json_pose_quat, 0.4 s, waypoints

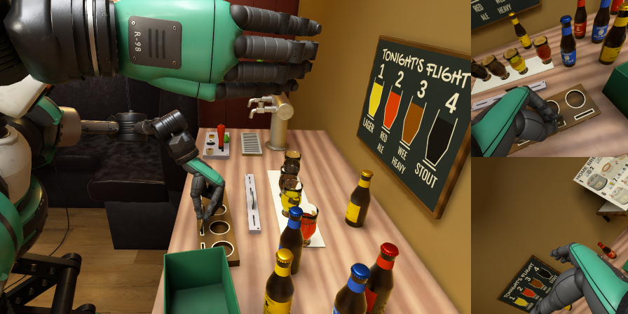R 497 -276 488, 79 61 -4, 61 -79 -6, 96, tips 15 -12 123, 21 106 124, 4 106 125, -13 107 122, -28 104 102. L 496 -23 63, -22 -27 -94, -97 16 18, 0, tips 15 -37 125, 25 -50 126, 7 -51 126, -10 -41 59, -21 -41 53. Base. Camera 375 -580 509, 29 84 -46, 95 -32 3
{"right": {"position": [0.497, -0.276, 0.488], "rotation": [0.243, -0.690, -0.211, -0.648], "gripper": 0.096, "thumb": [0.015, -0.012, 0.123], "index": [0.021, 0.106, 0.124], "middle": [0.004, 0.106, 0.125], "ring": [-0.013, 0.107, 0.122], "little": [-0.028, 0.104, 0.102]}, "left": {"position": [0.496, -0.023, 0.063], "rotation": [0.174, 0.649, -0.740, 0.031], "gripper": 0.000, "thumb": [0.015, -0.037, 0.125], "index": [0.025, -0.050, 0.126], "middle": [0.007, -0.051, 0.126], "ring": [-0.010, -0.041, 0.059], "little": [-0.021, -0.041, 0.053]}, "base": [0.000, 0.000, 0.000]}

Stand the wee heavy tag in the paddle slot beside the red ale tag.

{"right": {"position": [0.497, -0.275, 0.488]}, "left": {"position": [0.499, -0.022, 0.060], "rotation": [0.173, 0.653, -0.737, 0.027], "thumb": [0.016, -0.046, 0.122], "index": [0.023, -0.046, 0.124], "middle": [0.006, -0.046, 0.124]}}
